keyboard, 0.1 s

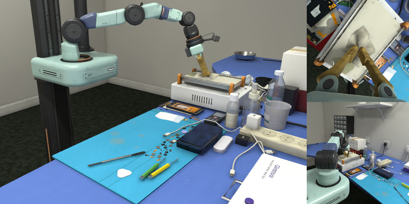R 214 286 1117, 38 92 -6, -19 1 -98, 3. Camera 407, 1 35 94, 100 -2 0

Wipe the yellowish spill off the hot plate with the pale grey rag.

> a2 w11 l1 z2
